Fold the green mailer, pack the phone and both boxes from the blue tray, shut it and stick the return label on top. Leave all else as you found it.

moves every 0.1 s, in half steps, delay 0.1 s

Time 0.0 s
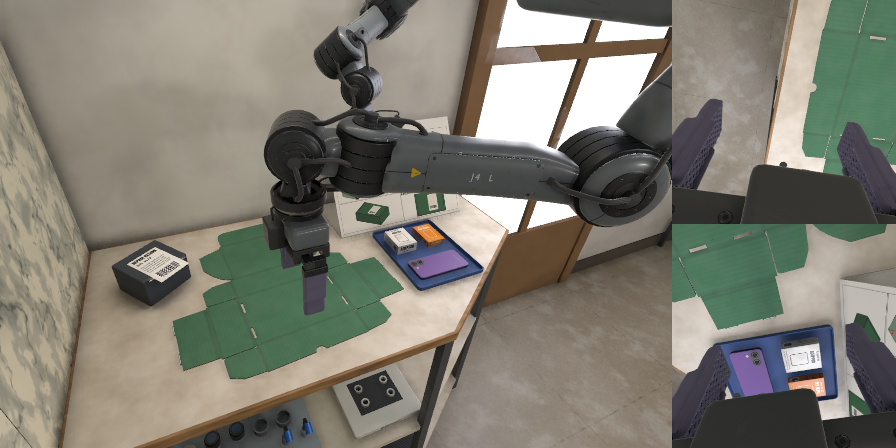C534 R516605450500600500461500592094e532524520 L492599356500600500461500592094e582549353

hold
R498500496
R492502481494502505500
R481504454489508509500
R468504427483514514500e512532479
R452500405476520519500e521544472
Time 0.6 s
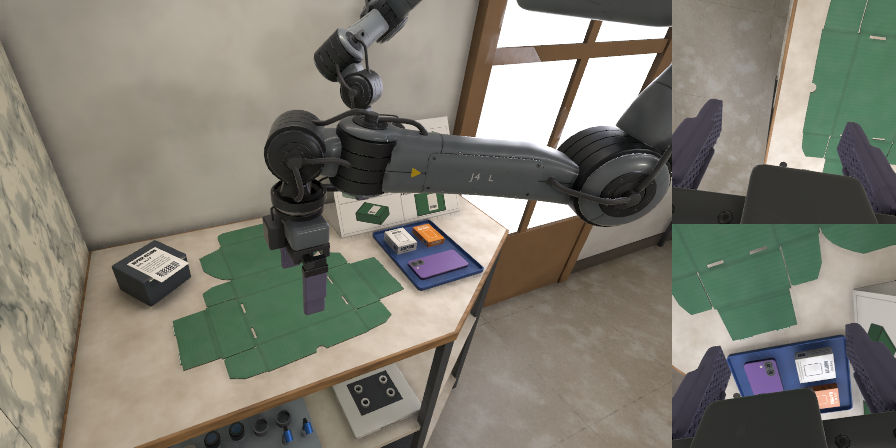C534 R512606440493599492466505594094e533528517 L492599357500600500461500592094e582549353

R441496396474528521500e528552465
R430488395474536523500e534556456
R423482402475544525500e541558451
R419482424478554520500e551560448
R424486452483562514500e558556441
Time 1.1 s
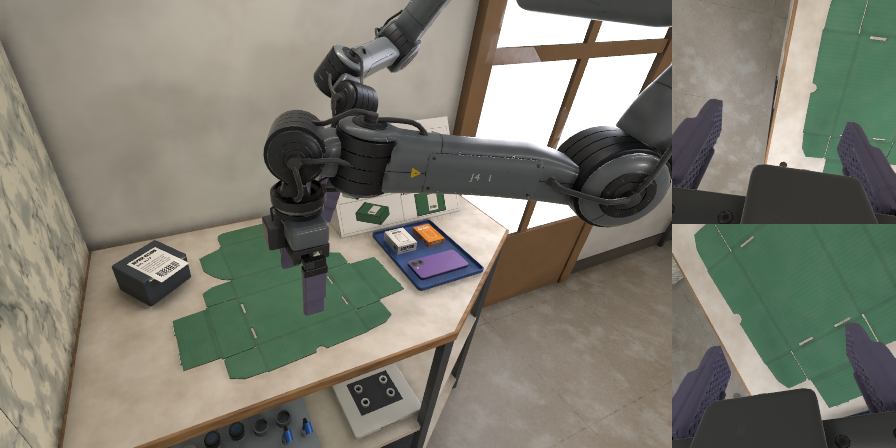C534 R493603414468592478500523597094e543544503 L492599356500600500461500592094e582550352

R436496481488568505500e564552439
R457508509496572496500e566546439
R483522528500570486500e564536441
R508534539502566478500e560528443
R529540543503560474500e555522450
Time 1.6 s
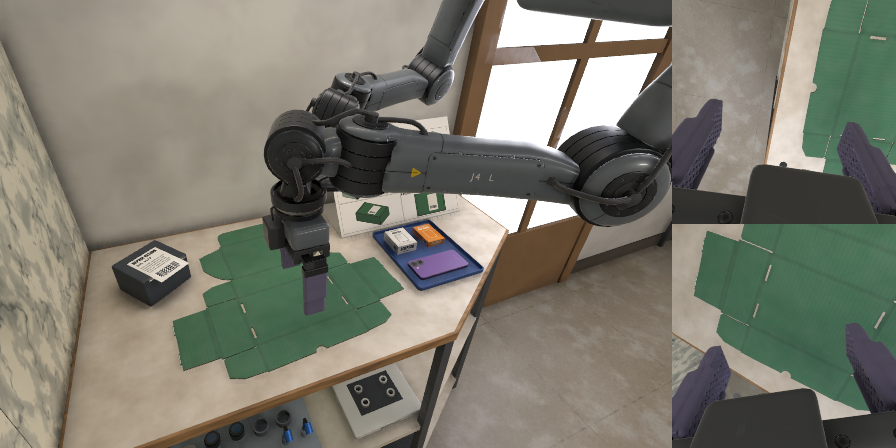C534 R484607416467594497560523576094e561556484 L492599356500600500461500592094e582549353

R547542541503554470500e551516454
R554538532503546470500e544510459
R551532525503534474500
R540522516502524480500
R525512509501514488500
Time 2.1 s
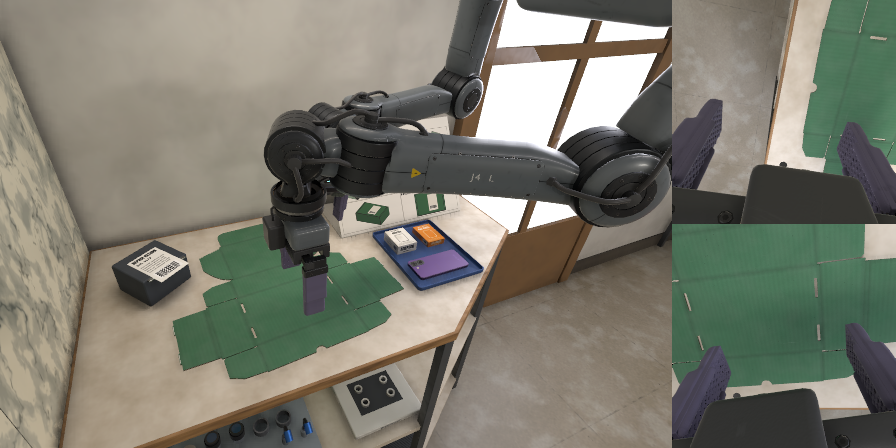C534 R496616424494600507588502548094e573559473 L492599356500600500461500592094e582550353

R510506503
hold
R500500500
hold
hold
L498502500500504500500
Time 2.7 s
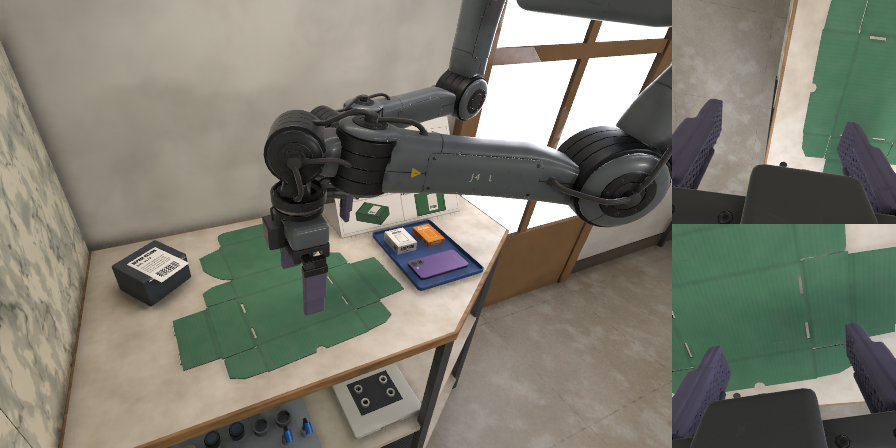C534 R498617424496600507589500546094e574559473 L492599356500600500461500592094e582550353

L496508500498518500500
L492516503498536500500
L488524503498554500500
L485528508496570500500
L485534510496580498500
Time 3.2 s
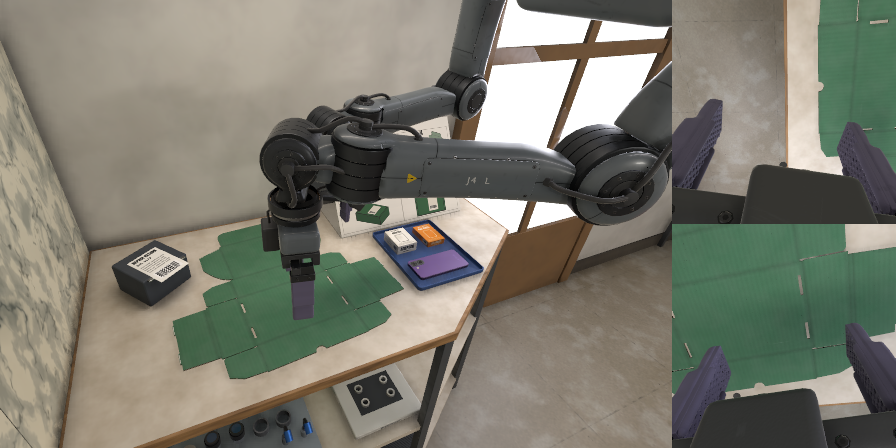C534 R498617424496600507589500546094e574559473 L490603357500600498493502600094e580548352

L487538513498588498500
L490538515502588498500e484490500
L494536517504582498500e488492503
L496530519504574500500e488492501
L500524516502562500500e490494499
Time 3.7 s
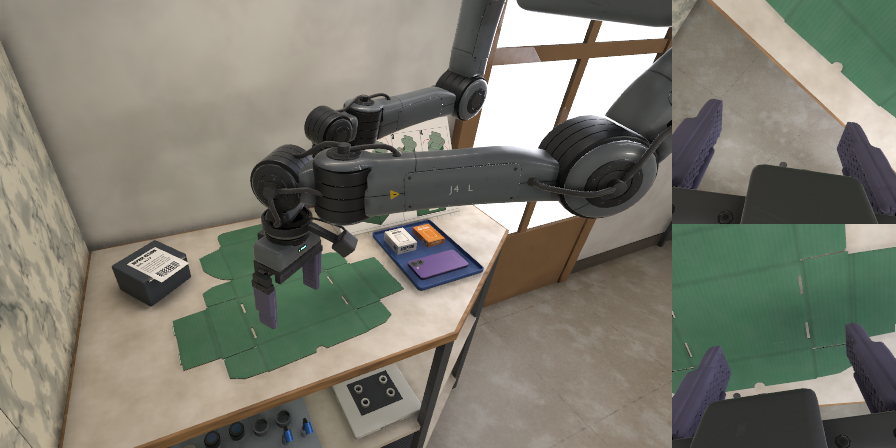C534 R498617424496600508589500546094e574559473 L487614361500600498568501574094e575545352

L501518512502544500500
L501510508502524500500
hold
hold
hold
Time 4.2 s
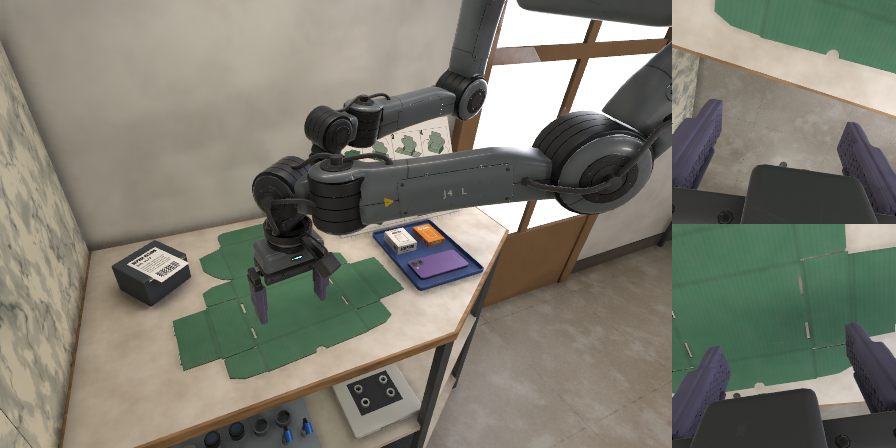C534 R498617424496600507589500546094e574559473 L487617364500600500586500552094e574545351

R500500498 L502500496
R501500494 L503500492 B500499498
R501500488500498500500 L505500487500498500500 B500498495
R500500486 L506500483 B500497493
R502500480500496500500 L510500477500496500500 B500496491
R503500474 L513500470500494500500 B500494489
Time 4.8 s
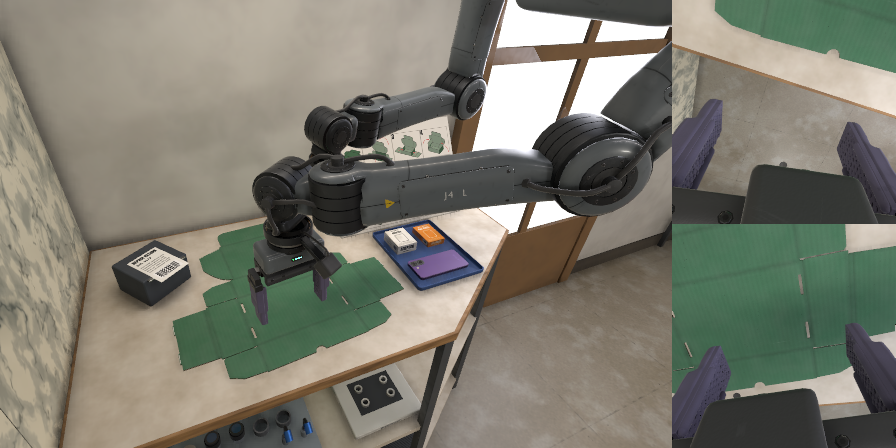C534 R498617424496600508589500545094e573559474 L487617363500600500586500551094e574546352

R503500470500494500500 L515500468500494500500 B500493487
R502498466500494500500 L514500466500494500500 B500493485
R506500461500494500500 L518500458500494500500 B500493484
R507500457500492500500 L523502453500494500500 B501492482
R505500455500492500500 L523500453500492500500 B501491481
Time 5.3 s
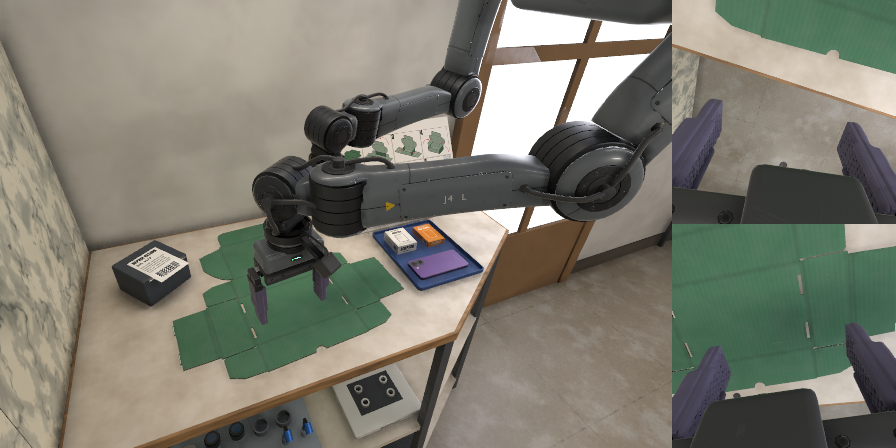C534 R498617424496600508589500546094e571559477 L487617363500600500586500552094e575550354

R505500453500492500500 L523500449500492500500 B501490480
R507500449500492500500 L524500447500492500500 B501489479
R508500447500490498500 L528502445500490498500 B501489478
R508498447500490500500 L526500445500490500500 B501489477
R510500447500492500500 L528500443500492500500 B501489477
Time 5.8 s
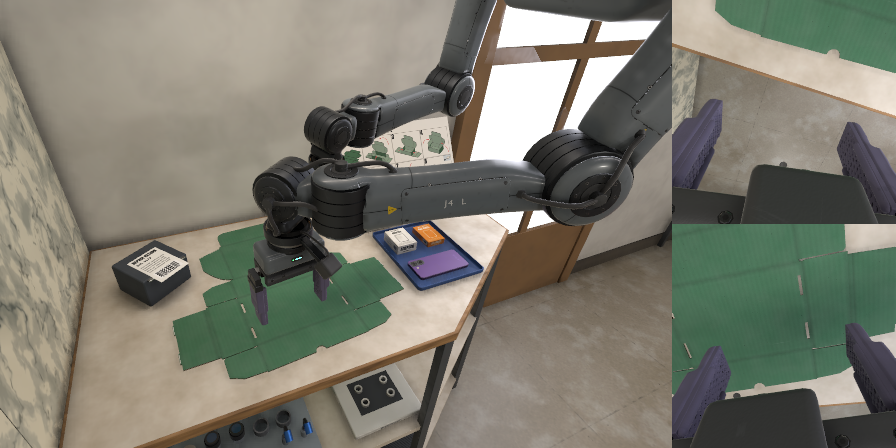C534 R498616424496600508589500546094e568559480 L487617363500600500585500552094e576553358

R510500447500492500500 L530500444500492498500 B502489477
R510500447498490500500 L528500445500490500500 B502490477
R508500447498490500500 L528500445500490500500 B501490477
R511500449500492500500 L532502444500492500500 B501489477
R509500453500492500500 L529500449500492500500 B501489478
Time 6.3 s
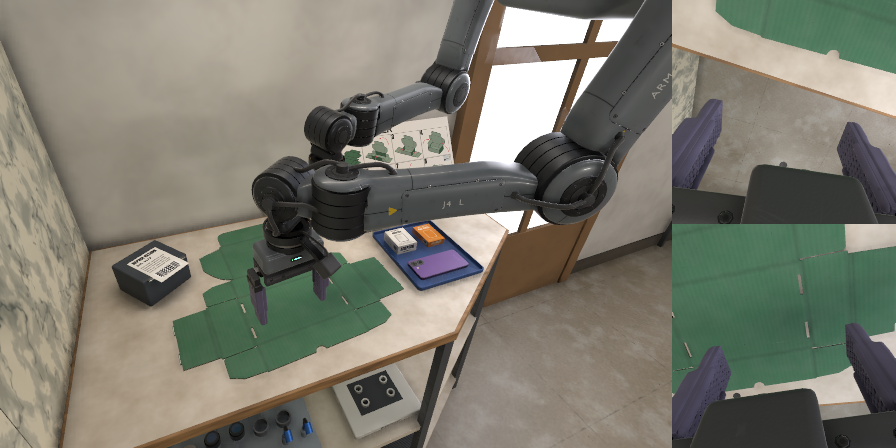C534 R498617424496600508589500546094e566558482 L487617363500600500586500552094e576556364

R509500455500492500500 L525500451500492500500 B502490480
R509500455500492500500 L525500453498492500500 B502491481
R507500457500492500500 L523500455498492500500 B501492482
R508500463500492500500 L520500460500492500500 B501492483
R507500467500494500500 L520502464500494498500 B501493485
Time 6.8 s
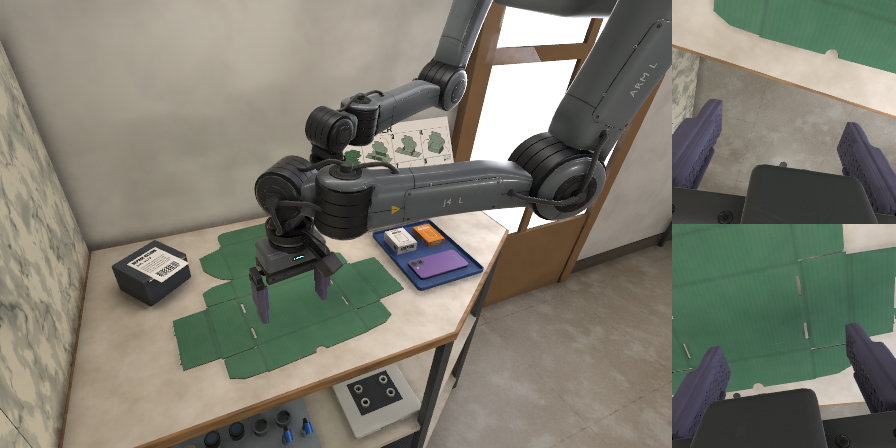C534 R498617424496600508589500546094e565557484 L488617364500600500586500552094e576557369

R505500471500496500500 L515500470500496500500 B501494487
R503498474498496500500 L513498472500496500500 B501495489
R504500477500496500500 L512500477500496500500 B500496491
R502500484 L506500483 B500497493
R503500488500498500500 L505500487500498500500 B500497495
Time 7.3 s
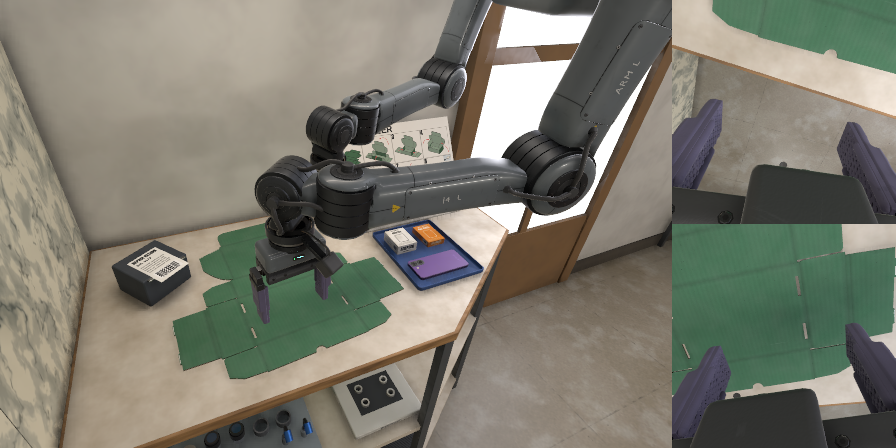C534 R499616425496600508589500546094e565556484 L488617364500600500586500551094e576558372

L503500494
hold
R500500498
hold
hold
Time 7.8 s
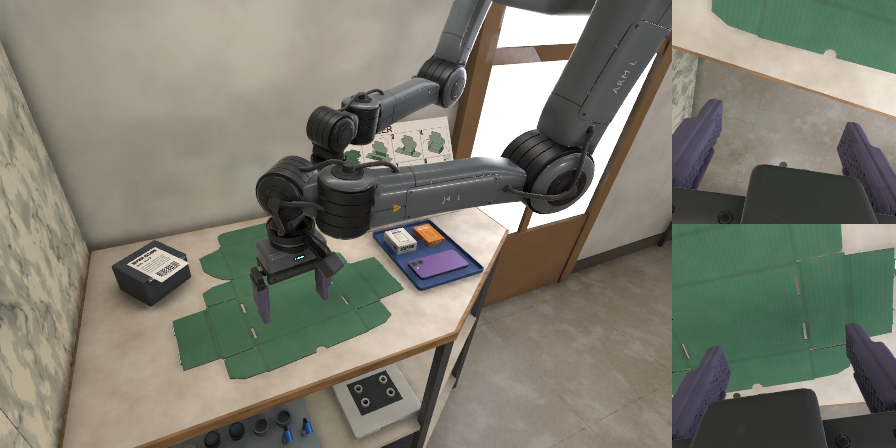C534 R499617424496600508589500546094e565556485 L488617364500600500586500552094e576558373

L500500500
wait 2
R500502500 L500502500
R500512500e500512500 L500512500e500512500
R500526500e500528500 L500526500e500528500
R500538500e500538500 L500540500e500538500
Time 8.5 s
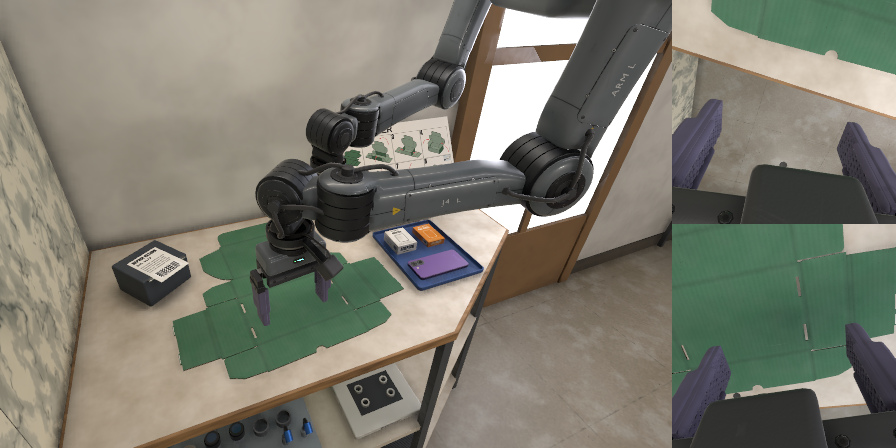C534 R499620425496600508589500546094e565558485 L488620364500600500586500552094e576561373

R500548500e500540500 L500548500e500540496
R500552500e500540500 L500550500e500540496
R500544500e500540500 L500544500e500540498
R500538500e500540500 L500540502e500540500
R500538500e500540500 L500538500e500540502
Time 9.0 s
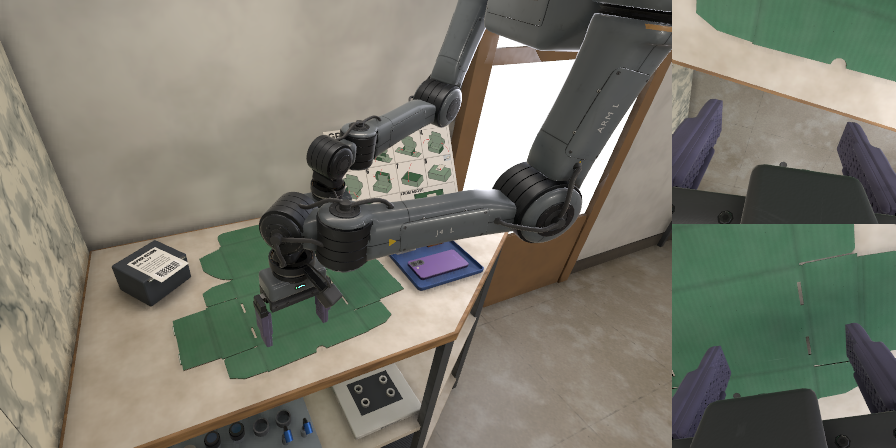C534 R499632425496600508589500546094e564570484 L488633364500600500586500552094e576572372

R500538500e500540500 L500536500e500540502
R500540500e500540500 L500538500e500540502
R500538500e500540500 L500540500e500540500
R500540500e500540500 L500540500e500540500
R500538500e500540500 L500538500e500540500
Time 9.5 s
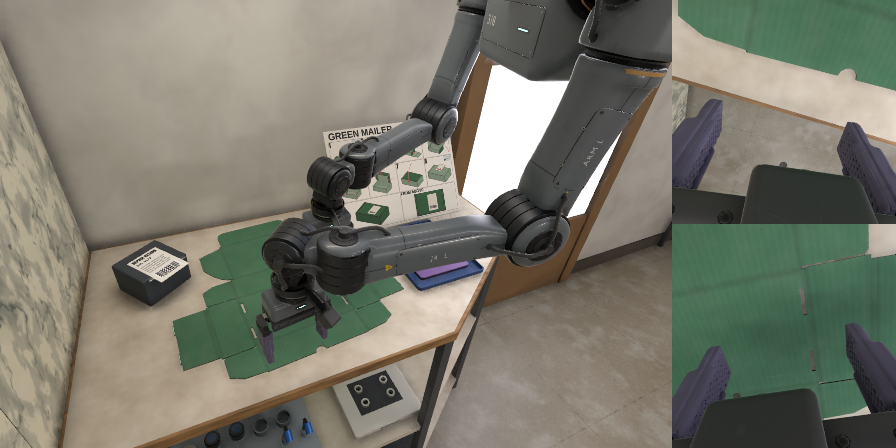C534 R499643425496600508589500546094e564581484 L488644364500600500586500552094e576583372

R500530500e500540500 L500530500e500540504
R500516500e500530502 L500516500e501530506
hold
hold
R500502500
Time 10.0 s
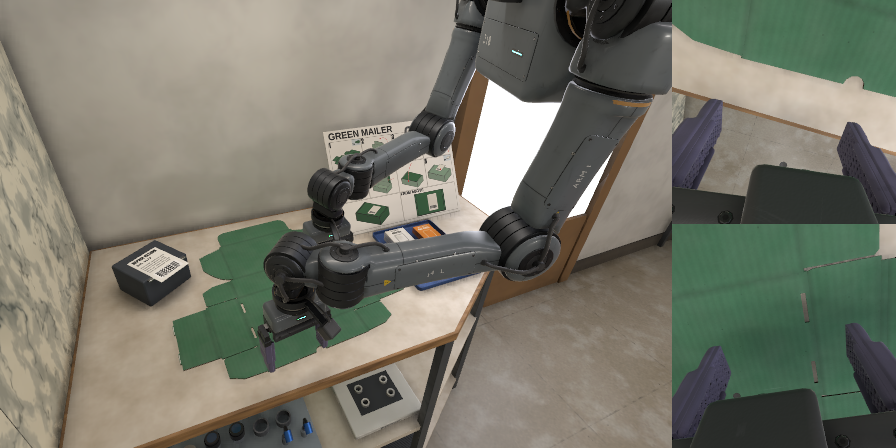C534 R499647425496600508589500546094e564587485 L488648364500600500586500552094e576589373

hold
hold
R498522498 L498508500
R496542498 L498516498
R496546498 L500518498
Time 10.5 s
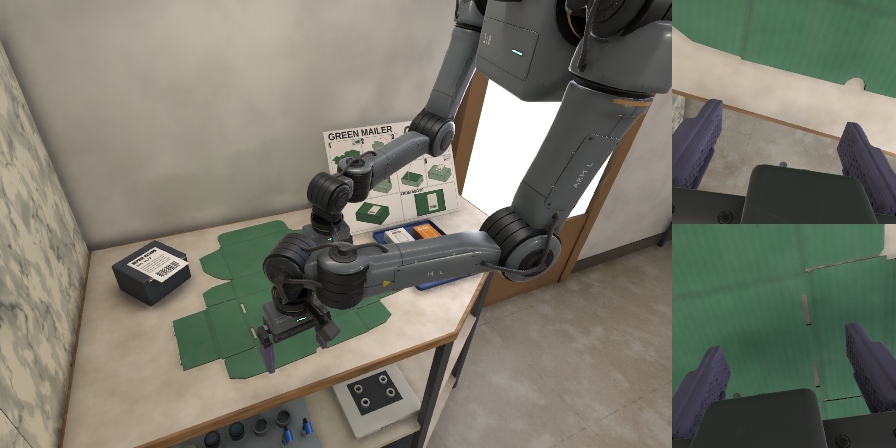C534 R498652424496600508589500546094e564586484 L488650364500600500586500552094e575589372

R496542498 L498518498
R498538498 L498518500
R500532498 L498516500
R502526500 L500516498
R500522500 L500516498
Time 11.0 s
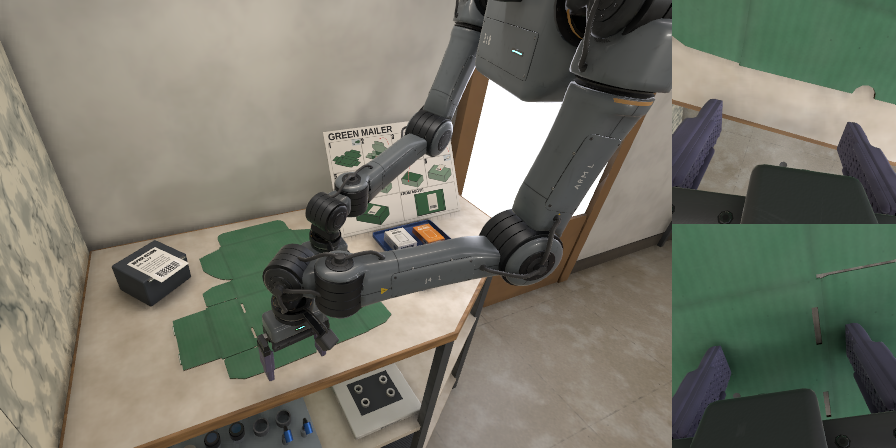C534 R498661424496600508589500546094e562586482 L487654364500600500586500552094e575589370

R502524502 L498514498
R502530502 L498514498
hold
R502530502
L502500496
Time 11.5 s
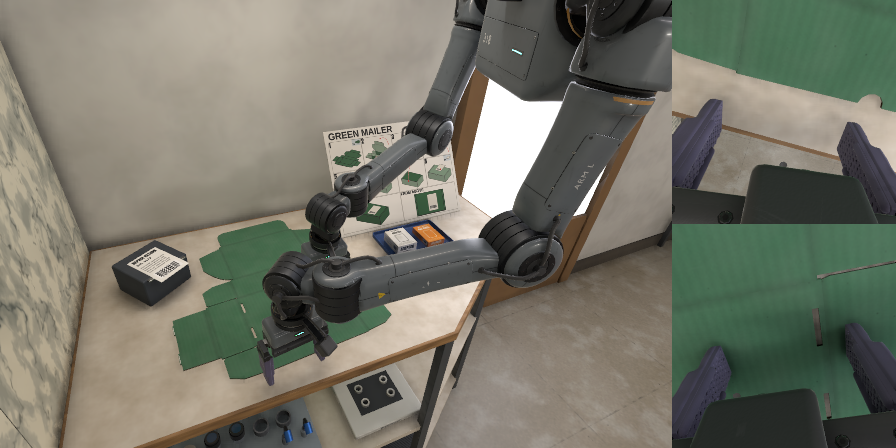C534 R498661424496600507589500546094e562585482 L487657364500600500586500552094e574589368

hold
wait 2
L500496496
L499496494
hold
hold
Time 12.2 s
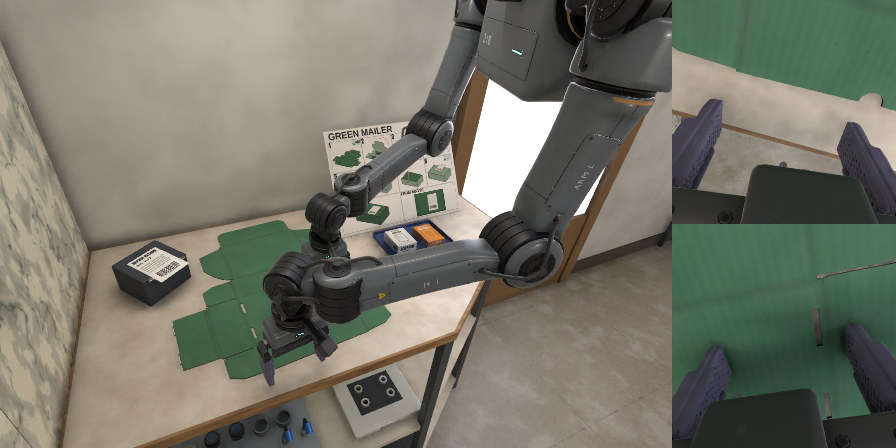C534 R498661424496600507589500546094e562586482 L487657363500600500586500552094e574589368

hold
L498510498
L494524501
L496524502
L498518502
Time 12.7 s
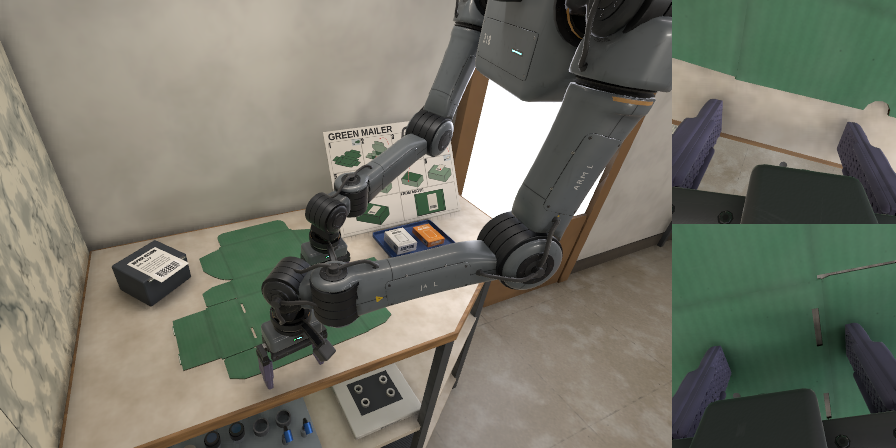C534 R498661424496600507589500546094e562586482 L486661364500600500586500551094e573588367

L496512504
L492504505
L491502511500500500500
L492500515
L495494511
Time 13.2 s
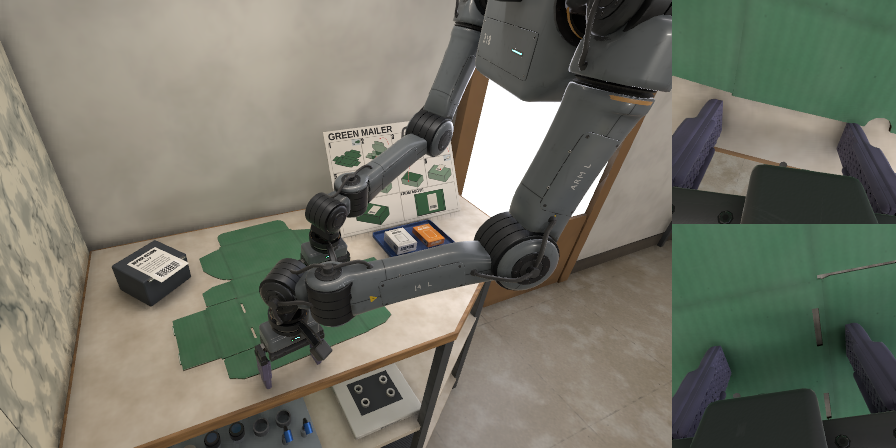C534 R498661424496600507589500546094e562586482 L485662366501600499586500552094e571588366

L495488511
L495484511
L497484508
L502492498
L507500489
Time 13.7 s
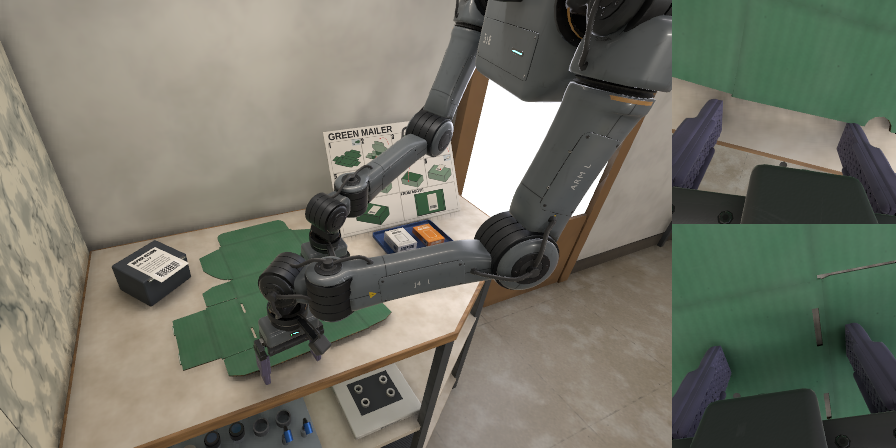C534 R498661424496600507589500546094e562586482 L485660366500600499586500551094e572588367

L507510487
L503518492
L494512505
L490500515
L493488513
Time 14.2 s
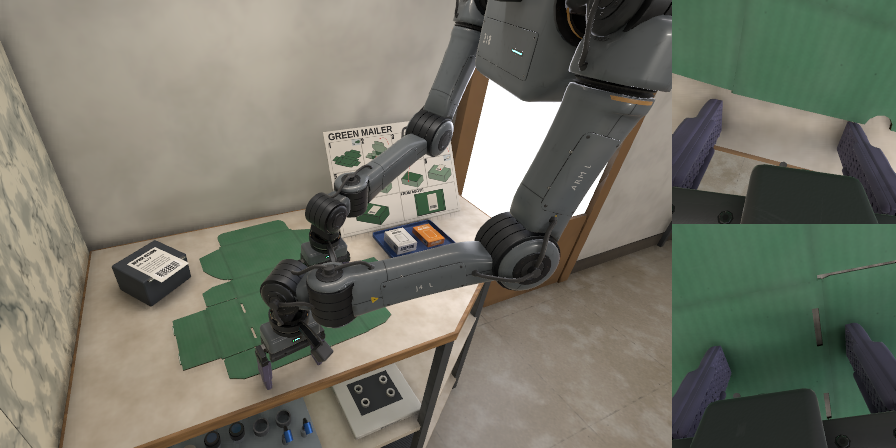C534 R498661424496600507589500546094e562586482 L485662366500600500586500552094e572588366

L495478511
L493472513
L492468517
L488466523
L492468515
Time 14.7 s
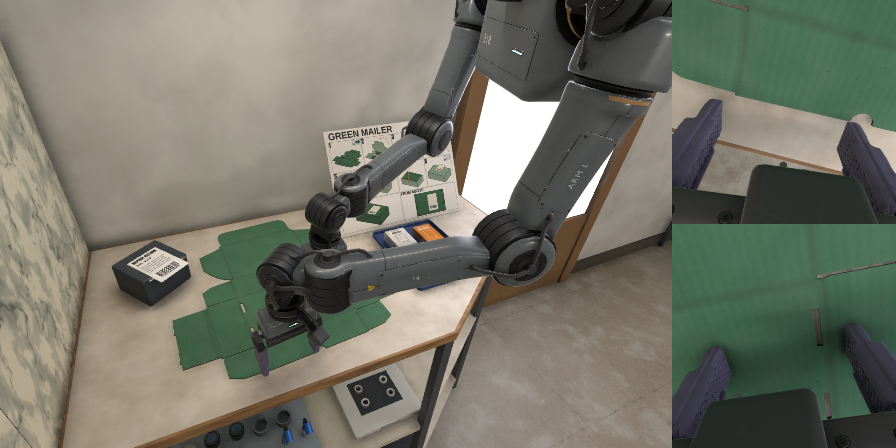C534 R497661424496600507589500545094e562586482 L483655370500600500586500551094e571588370

R502530502 L492472515
L488476519
L486480524
L483484528
L483494532
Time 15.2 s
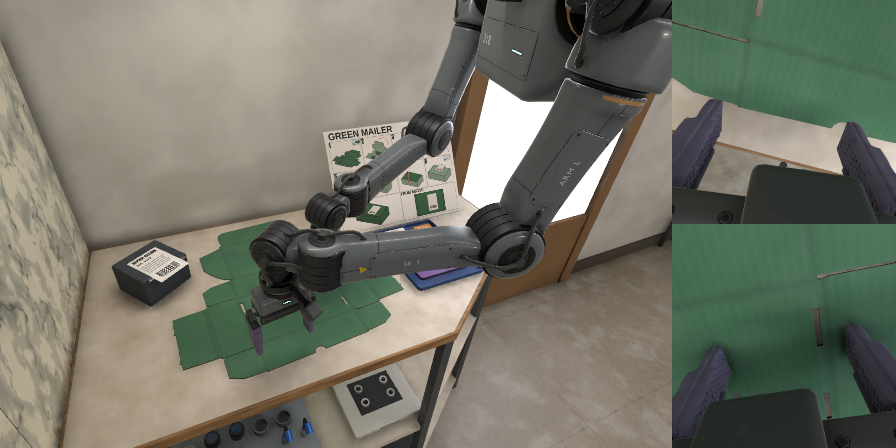C534 R497661424496600507589500545094e562586482 L480649376500600500586500552094e568588373

L482502534
L481506532
L483506530
L485508528
L486512524
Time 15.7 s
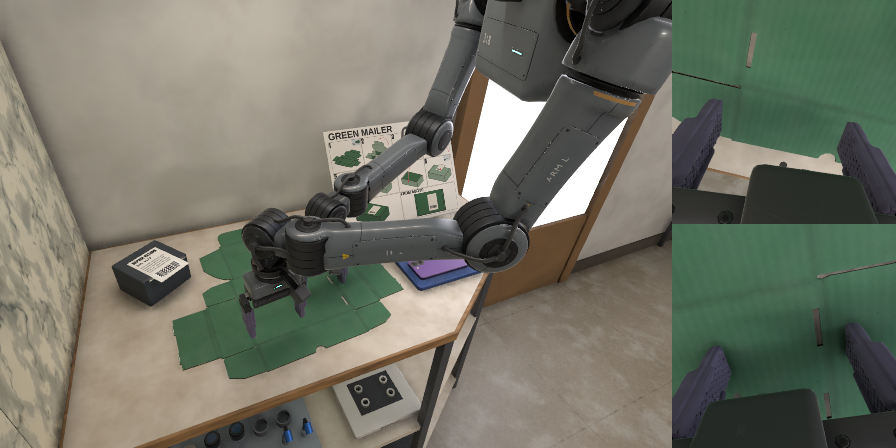C534 R497661424496600507589500545094e562586482 L475650386500600500586500552094e563586374

L490514517
L493512511
L496508504
L498502496500500500460
L503490474501500506460
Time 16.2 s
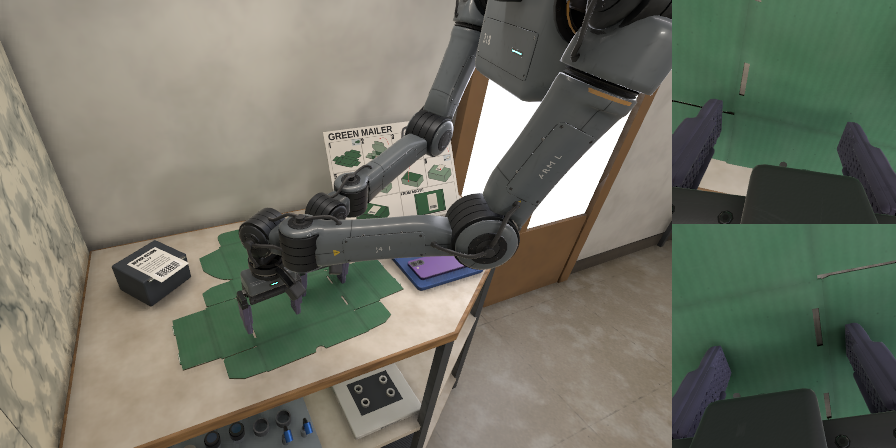C534 R497661424496600507589500545094e562586482 L473653389500600500586500552094e560585374

L508482447503502512460
L506490425503504514500
L495502416504504516500
L477522420506504517460
L461538436506504519460
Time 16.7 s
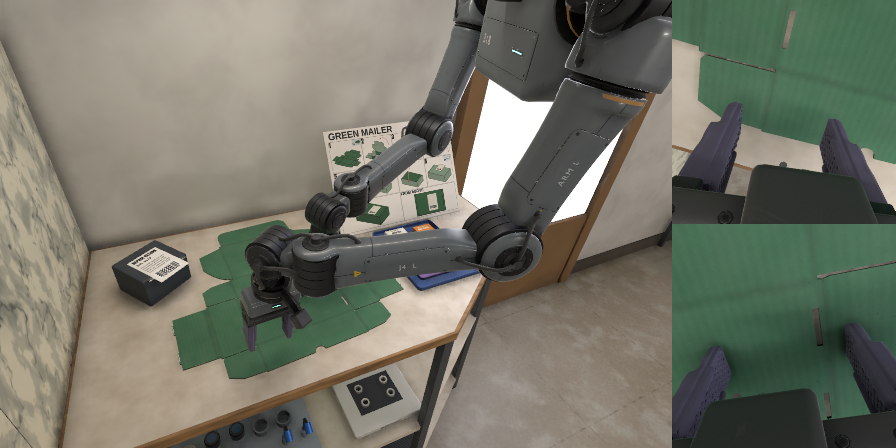C534 R497661424496600507589500545094e562586482 L472653371487599505586509549054e567587368

L449542455504504518460
L455538471501502512460
L472522485501502508460
L491506495500500504467
hold
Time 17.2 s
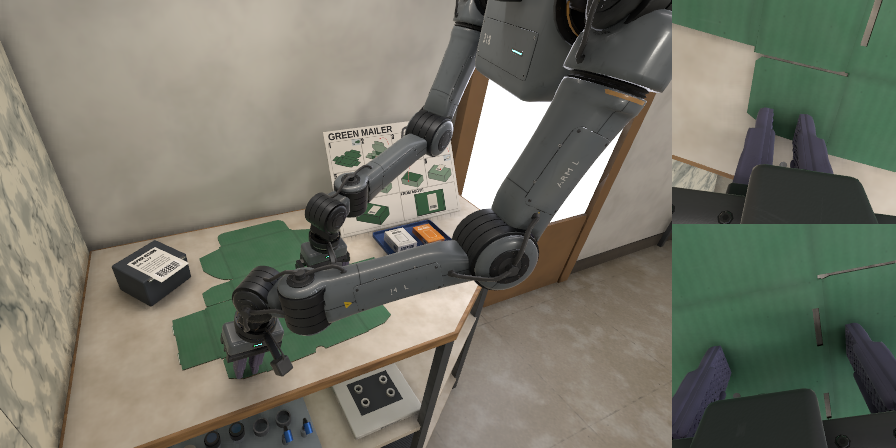C534 R497661424496600507589500545094e562586482 L463660364477597507586517548014e562585362

hold
hold
hold
hold
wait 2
L500502498
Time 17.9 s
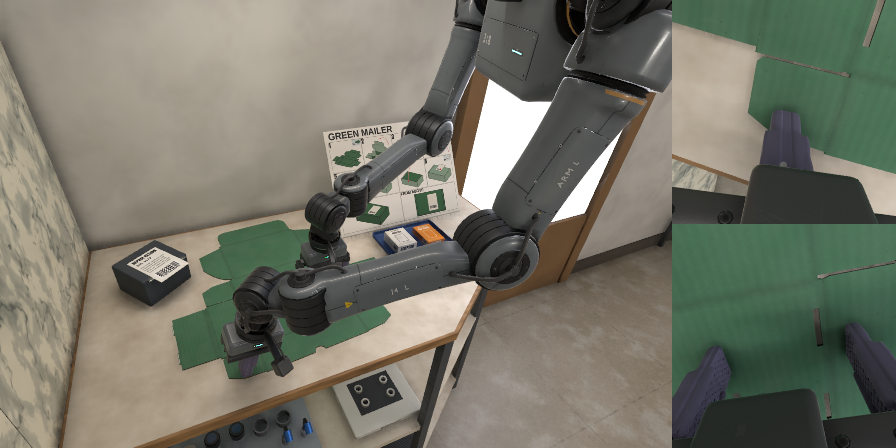C534 R497661424496600507589500545094e562586482 L463661364477597507586517548000e562585362

hold
hold
hold
L524480495497498490540
L550464495496498482540
L578476494494496479540
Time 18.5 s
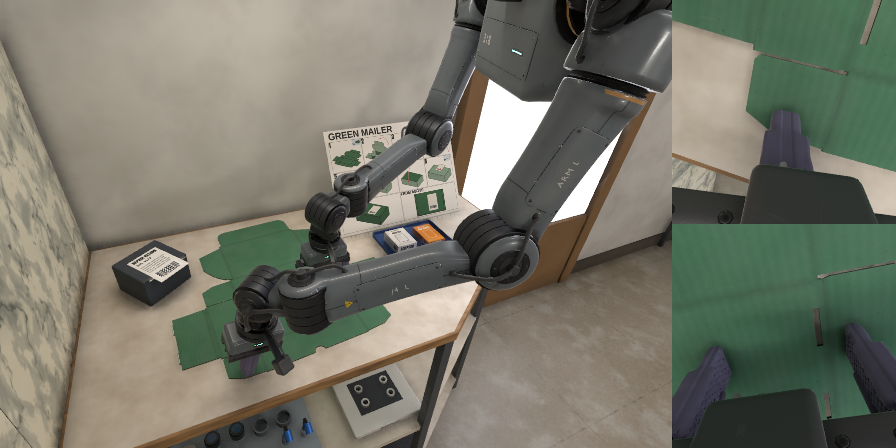C534 R497661424496600507589500545094e562586482 L466658364481598506586514549000e564586364

L594496494493496477540
L584518497494496479540
L556532500494496481540
L528530501497498488540
L508518499500498496533
